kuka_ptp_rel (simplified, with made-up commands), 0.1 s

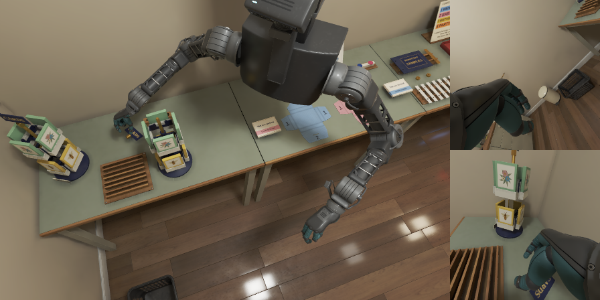R joints -36 41 31 106 21 -55 83, 370 -642 176, 37 12 -92, 23 -97 -3, 27, tips 15 18 125, 15 75 126, 6 44 74, -10 40 66. L joints -15 44 6 126 38 -50 -21, 492 335 281, 42 20 -89, -76 60 -22, 24, tips 15 -27 125, 24 -66 126, 6 -66 125, -10 -40 66. Torso joints 553. Base. Camera 794 137 1311, -42 -22 -88, -43 90 -1

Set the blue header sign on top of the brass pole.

R: PTP_REL {A1 1.87, A2 -3.06, A3 -0.46, A4 -2.83, A5 -5.65, A6 0.20, A7 4.80}
R: GRIP(26.0)
L: PTP_REL {A1 0.03, A2 0.03, A3 0.04, A4 0.07, A5 0.03, A6 -0.09, A7 0.05}
L: GRIP(24.4)
